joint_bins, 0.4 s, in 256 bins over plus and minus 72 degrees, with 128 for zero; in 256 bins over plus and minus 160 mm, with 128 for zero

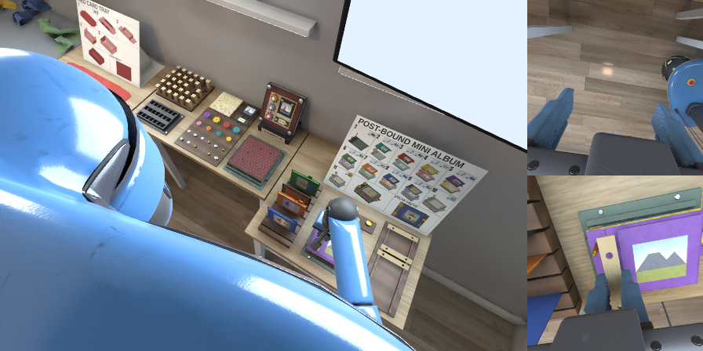R joints -33 2 90 0 -93 33, 388 -13 87, 0 0 -100, 1 -100 0, 17. L joints 70 27 76 0 -103 -70, 258 698 200, 0 0 -100, 0 -100 0, 94. Torso joints 831. Base. Camera 84 34 938, 40 25 -88, 54 -84 0

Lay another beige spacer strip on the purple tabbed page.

125 131 122 128 131 131 0 128 128 128 128 128 128 255 128 128 128 128
